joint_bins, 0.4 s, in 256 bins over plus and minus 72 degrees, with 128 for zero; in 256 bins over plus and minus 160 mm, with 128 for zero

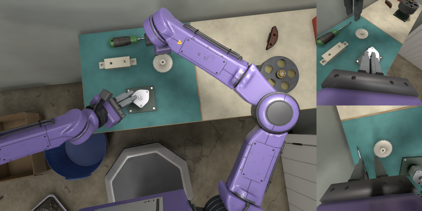R joints 105 37 76 85 67 97 108, 595 -180 91, 14 0 -99, -99 2 -14, 30. L joints 117 36 62 126 59 28 38, 439 -56 104, 33 -69 -64, -90 -44 1, 7. Torso joints 689. Camera 320 -127 930, 9 -1 -100, -19 -98 -1

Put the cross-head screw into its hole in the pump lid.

128 128 128 128 128 128 128 81 127 127 128 128 126 128 129 0 128
